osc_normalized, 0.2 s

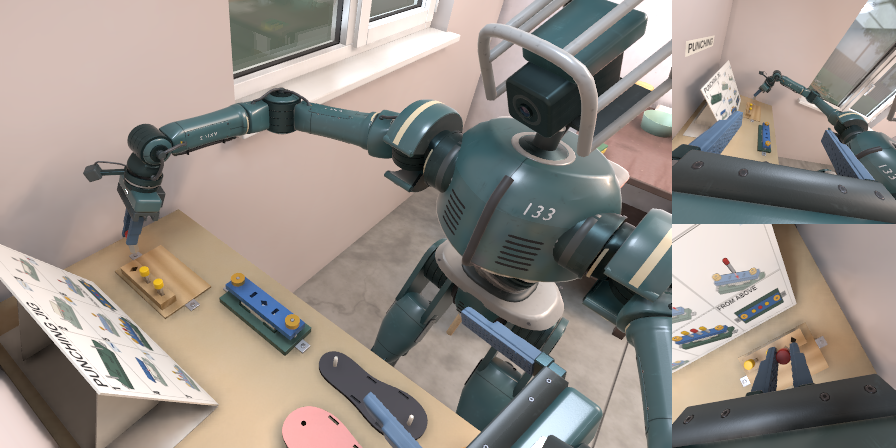R 540 -534 137, 36 -5 -93, -14 -99 0, 18. L 497 123 444, -13 -98 -18, -96 8 27, 110. Base. Camera 722 197 782, -56 -51 -66, -73 68 9

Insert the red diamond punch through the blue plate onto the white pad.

[-0.131, 0.227, 0.024, 0.004, 0.007, -0.293, 1.00, 0.000, 0.000, 0.000, 0.000, 0.000, 0.000, -1.00, 0.000, 0.000, 0.000]
